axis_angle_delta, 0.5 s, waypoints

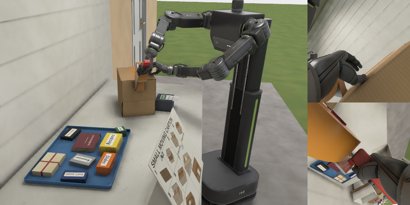R 705 46 329, 93 -2 -37, -32 48 -82, 0, tips 30 53 87, 16 27 65, 5 25 64, -7 22 63, -18 24 63. L 535 -166 256, 73 -43 -53, -46 27 -85, 20, tips 15 -23 104, 17 -56 105, 3 -56 105, -10 -56 102, -23 -58 92. Base. Camera 1219 1290 746, -41 -82 -40, -90 44 1

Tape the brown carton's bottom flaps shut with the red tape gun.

right position: -0.9 -4.0 2.6; rotation: 0.97 -0.22 0.05 13.5; gripper: 0.0; thumb: -0.2 1.1 -0.8; index: 0.2 1.0 -1.8; middle: 0.0 1.4 -1.7; ring: -0.1 1.2 -2.4; little: 0.0 0.9 -2.7
left position: 0.1 0.0 -0.5; rotation: 0.99 0.11 0.12 0.5; gripper: 3.9; thumb: -0.8 1.9 0.1; index: 0.0 0.0 0.0; middle: 0.0 0.0 0.0
base: 0.0 0.0 0.0
